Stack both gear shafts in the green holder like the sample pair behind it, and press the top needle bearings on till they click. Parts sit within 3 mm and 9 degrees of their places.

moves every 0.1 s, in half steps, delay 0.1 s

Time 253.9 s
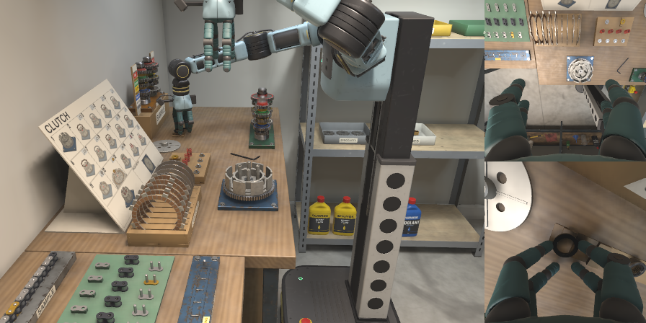C525 R450630616500600500465500594034t519476632i519526631m481518630r481482630e521560646 L491541476500600500507500600112t519566631i519434631m481434631r481566631e553520447

R602422474i500496499r500498500
R620418469501498498500m500502500r500498500
R629414469501496498500i500495499m500501500r500499500
R631414468t500505499i500491498m500496499r500504499
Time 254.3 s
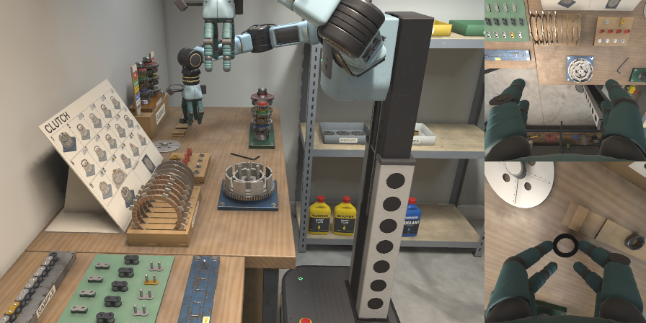C525 R464618612499600501464499593034t519476631i519526631m481521630r481479630e526555660 L491541476500600500507500600112t519566631i519434631m481434631r481566631e553520447

R631414468499496497500t500508498i500487497m500493498r500508498
R630414467i500486497m500492498r500508498e529470546
R631414468499496497500t500507498i500488497m500496499r500504499e525466538
R630412467t500506499i500491498m500501501r500499501
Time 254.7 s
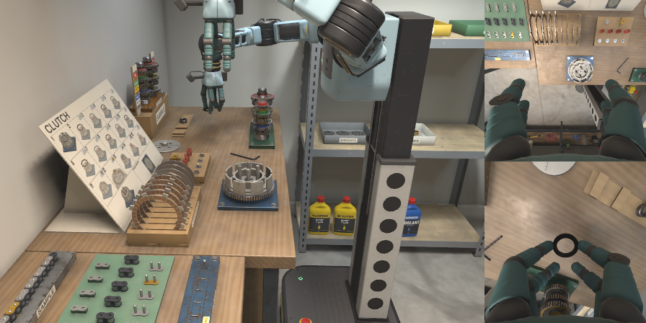C525 R483605607499600500462499593033t519476631i519525631m481515629r481486629e532551668 L491541476500600500507500600112t519566631i519434631m481434631r481566631e553520447

R632414466t500505499i500493498m500504501r500496501
R632416466500496496500t500504499i500494498m500505501r500495501
R635430465t500503499i500495499m500504501r500495501
R635448465m500503501
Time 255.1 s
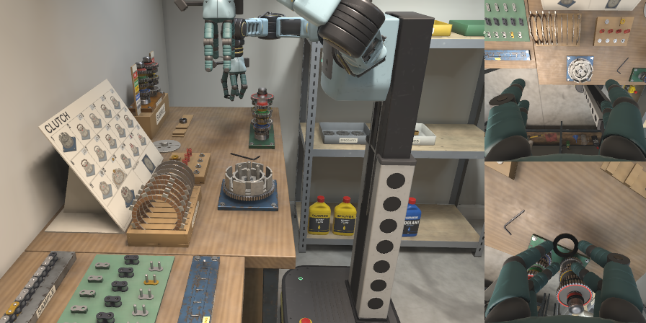C525 R503592601499600500461499592034t519476631i519526631m481518630r481482630e534546671 L491541476500600500507500600112t519566631i519434631m481434631r481566631e553520447

R631474468501496498500
R619498471t500505499i500491498m500498499r500502499
R589522479t500507499i500489498m500495499r500505499e494504493
R554534487i500488497
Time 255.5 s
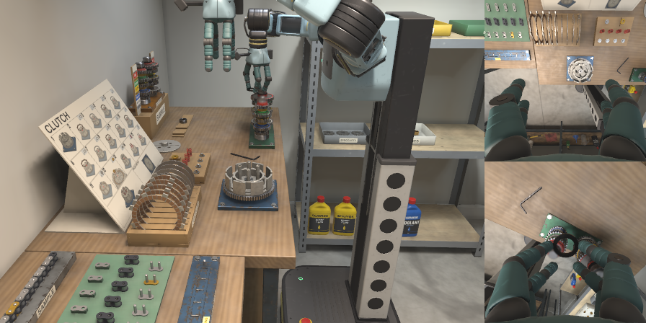C525 R521588596498600501459499591034t519476631i519526631m481519630r481481630e533545670 L491541476500600500507500600112t519566631i519434631m481434631r481566631e553520447

R527536495i500489497
R512532499t500505499i500491498m500501500r500499500
R504522500t500504499i500493499m500503501r500497501
Ri500494499m500504501r500496501
